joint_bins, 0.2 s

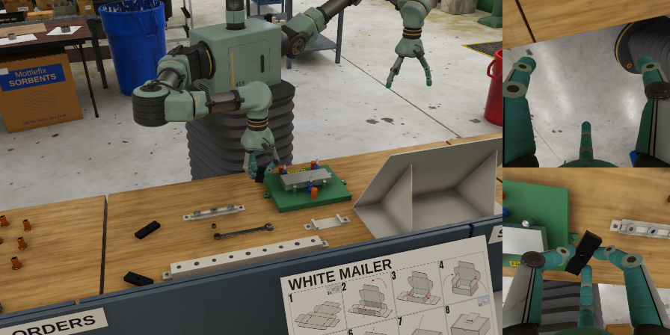R joints 94 43 -96 125 -122 103 2, 399 -174 101, -1 -1 -100, -68 -74 1, 28, tips 0 -25 147, 16 10 146, -18 11 146. L joints -10 120 5 106 -89 91 -100, 376 476 234, 0 0 -100, 0 -100 0, 142, tips 0 82 147, 71 -41 147, -71 -41 147. Torso joints 371. Base. Camera 1321 -791 788, -72 46 -52, 56 83 -3

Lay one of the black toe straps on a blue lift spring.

130 103 132 118 132 129 125 23 128 128 128 128 128 128 128 128 128 128 128 128 128 128 128 128 255 128 128 128 128 128 128 128 128 128 128 128 128 128
